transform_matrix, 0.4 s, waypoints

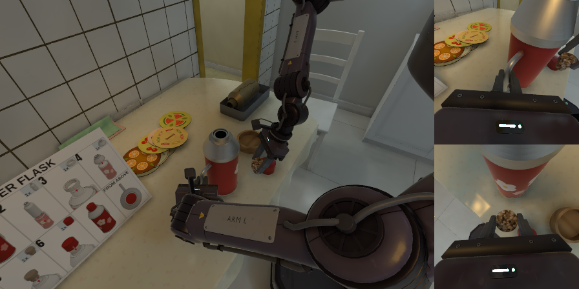R 401 -92 119, 37 15 -92, 38 -93 0, 46. L 570 17 127, 13 -87 -47, -99 -15 0, 11. Base. Camera 415 413 689, 17 -70 -70, -98 -20 -4
right matrix: 0.849 0.378 0.369 0.401 0.346 -0.926 0.151 -0.092 0.399 0.000 -0.917 0.119; gripper: 0.046
left matrix: 0.067 -0.989 0.129 0.570 -0.468 -0.145 -0.872 0.017 0.881 -0.002 -0.472 0.127; gripper: 0.011
base: 0.000 0.000 0.000

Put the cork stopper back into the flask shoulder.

right matrix: 0.856 0.359 0.371 0.411 0.329 -0.933 0.144 -0.091 0.398 -0.001 -0.917 0.219; gripper: 0.036
left matrix: 0.064 -0.989 0.130 0.570 -0.467 -0.144 -0.872 0.016 0.882 -0.005 -0.471 0.127; gripper: 0.000
